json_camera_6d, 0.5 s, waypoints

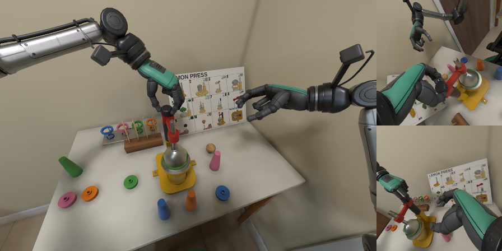R 166 -45 389, -83 48 28, -15 -67 73, 53, tips 15 13 125, 23 80 125, 6 80 125, -10 40 66, -21 39 59. L -67 -51 415, -3 73 68, -100 -7 4, 28, tips 15 -25 124, 24 -67 126, 6 -68 125, -11 -43 56, -22 -42 51. Base. Camera 523, 1 -73 -68
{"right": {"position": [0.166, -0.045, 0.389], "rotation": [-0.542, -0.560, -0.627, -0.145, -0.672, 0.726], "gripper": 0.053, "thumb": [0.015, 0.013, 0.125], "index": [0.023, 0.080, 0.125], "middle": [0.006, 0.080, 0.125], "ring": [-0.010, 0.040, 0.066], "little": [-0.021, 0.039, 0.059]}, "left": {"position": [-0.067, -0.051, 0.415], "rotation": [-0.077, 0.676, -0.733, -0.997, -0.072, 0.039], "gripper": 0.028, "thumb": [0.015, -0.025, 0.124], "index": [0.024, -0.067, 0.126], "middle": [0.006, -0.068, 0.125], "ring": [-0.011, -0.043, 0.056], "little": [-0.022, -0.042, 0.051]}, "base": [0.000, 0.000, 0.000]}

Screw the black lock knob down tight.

{"right": {"position": [0.166, -0.046, 0.390], "rotation": [-0.542, -0.561, -0.626, -0.146, -0.671, 0.727], "gripper": 0.052, "thumb": [0.015, 0.012, 0.125], "index": [0.023, 0.081, 0.125], "middle": [0.006, 0.080, 0.125], "ring": [-0.010, 0.040, 0.066], "little": [-0.021, 0.040, 0.058]}, "left": {"position": [-0.067, -0.052, 0.418], "rotation": [-0.770, 0.417, -0.483, -0.638, -0.531, 0.558], "gripper": 0.013, "thumb": [0.014, -0.045, 0.118], "index": [0.022, -0.055, 0.122], "middle": [0.006, -0.058, 0.122], "ring": [-0.011, -0.043, 0.056], "little": [-0.021, -0.041, 0.051]}, "base": [0.000, 0.000, 0.000]}
